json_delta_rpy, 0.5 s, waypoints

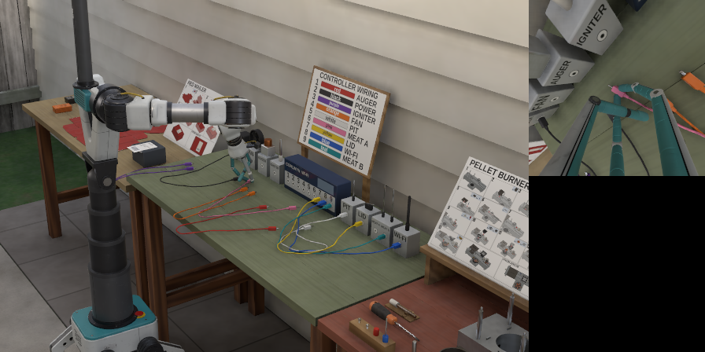R 602 -49 18, 40 14 -91, -85 -30 -42, 38, tips 0 53 154, 9 5 201, -11 7 202. Base. Camera -837 -2693 1330, 45 80 -40, 87 -50 0

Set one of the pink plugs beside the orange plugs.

{"arm": {"position": {"x": 0.2, "y": 0.2, "z": -1.7}, "rotation": {"roll": 0.0, "pitch": 0.1, "yaw": 0.0}, "grip": 0.28, "thumb": {"thumb_x": 0.0, "thumb_y": -0.1, "thumb_z": 0.0}, "index": {"index_x": 4.6, "index_y": 2.5, "index_z": 0.1}, "middle": {"middle_x": -7.0, "middle_y": 4.1, "middle_z": 1.1}}, "base": {"forward": -0.1, "left": 0.0, "turn_left": 0.0}}
